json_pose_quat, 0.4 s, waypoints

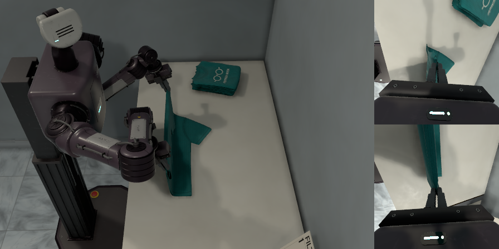R 363 -137 189, 36 0 -93, 93 0 36, 4. L 365 311 187, 35 0 -94, 94 -1 35, 4. Base. Camera 437 -1040 1402, 1 68 -73, 100 -2 -1
{"right": {"position": [0.363, -0.137, 0.189], "rotation": [0.132, 0.694, 0.696, 0.128], "gripper": 0.004}, "left": {"position": [0.365, 0.311, 0.187], "rotation": [0.128, 0.699, 0.692, 0.126], "gripper": 0.004}, "base": [0.000, 0.000, 0.000]}

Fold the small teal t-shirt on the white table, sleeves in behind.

{"right": {"position": [0.385, -0.137, 0.187], "rotation": [0.120, 0.696, 0.698, 0.116], "gripper": 0.002}, "left": {"position": [0.387, 0.311, 0.185], "rotation": [0.116, 0.701, 0.694, 0.116], "gripper": 0.000}}
